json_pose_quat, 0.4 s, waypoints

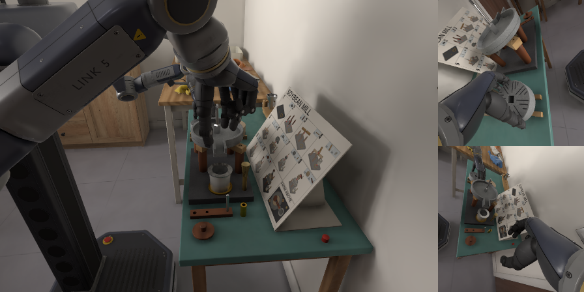R 442 -328 1099, 0 0 -100, 55 83 0, 54, tips 15 12 124, 23 81 126, 6 81 125, -10 40 66, -21 39 60. L 409 293 817, 0 1 -100, -49 87 1, 94, tips 15 8 124, 21 -100 125, 4 -101 125, -13 -95 122, -28 -104 102. Base. Camera 414 -720 1301, 6 86 -51, 100 -7 -1
{"right": {"position": [0.442, -0.328, 1.099], "rotation": [0.001, -0.289, -0.957, 0.000], "gripper": 0.054, "thumb": [0.015, 0.012, 0.124], "index": [0.023, 0.081, 0.126], "middle": [0.006, 0.081, 0.125], "ring": [-0.010, 0.040, 0.066], "little": [-0.021, 0.039, 0.060]}, "left": {"position": [0.409, 0.293, 0.817], "rotation": [0.000, 0.254, -0.967, -0.003], "gripper": 0.094, "thumb": [0.015, 0.008, 0.124], "index": [0.021, -0.100, 0.125], "middle": [0.004, -0.101, 0.125], "ring": [-0.013, -0.095, 0.122], "little": [-0.028, -0.104, 0.102]}, "base": [0.000, 0.000, 0.000]}

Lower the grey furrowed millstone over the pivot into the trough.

{"right": {"position": [0.441, -0.328, 1.099], "gripper": 0.053, "little": [-0.021, 0.039, 0.059]}, "left": {"position": [0.425, 0.224, 0.960], "rotation": [0.000, 0.135, -0.991, -0.001], "gripper": 0.080, "thumb": [0.016, -0.038, 0.125], "index": [0.020, -0.075, 0.127], "middle": [0.004, -0.086, 0.125], "ring": [-0.012, -0.090, 0.122], "little": [-0.028, -0.105, 0.102]}}
